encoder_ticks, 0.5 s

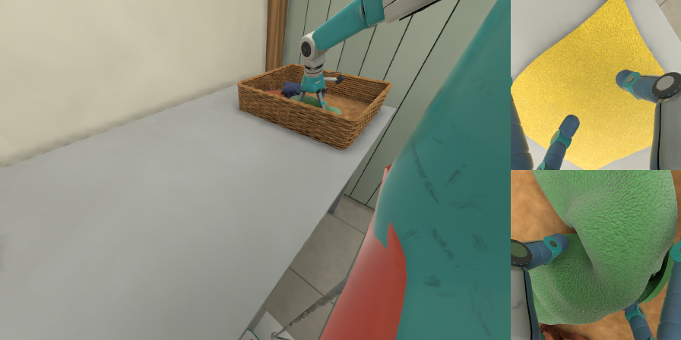R joints 45 63 -72 32 88 -56 -83, 427 -733 49, 0 -29 -96, 43 86 -26, 65, tips 0 -39 123, 92 0 112, 0 39 123, -93 0 111. L joints 26 66 -56 134 54 -85 72, 265 295 88, 0 1 -100, -100 -4 0, 50, tips 0 32 123, 96 0 108, 0 -32 123, -96 0 108. Torso joints 530. Base. Head -49 43. Camera 131 -62 349, 48 -55 -68, -75 -66 0
2559,2766,1234,2409,3045,1414,1106,65,0,-39,123,92,0,112,0,39,123,-93,0,111,2340,2802,1407,3574,2663,1084,2862,50,0,32,123,96,0,108,0,-32,123,-96,0,108,530,0,0,2048,1493,2537

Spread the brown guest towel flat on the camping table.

2586,2856,1196,2543,3068,1385,1139,72,0,-43,123,96,0,108,0,43,123,-97,0,108,2339,2802,1406,3574,2662,1084,2862,50,0,31,123,96,0,109,0,-32,123,-96,0,108,531,0,0,2048,1493,2537
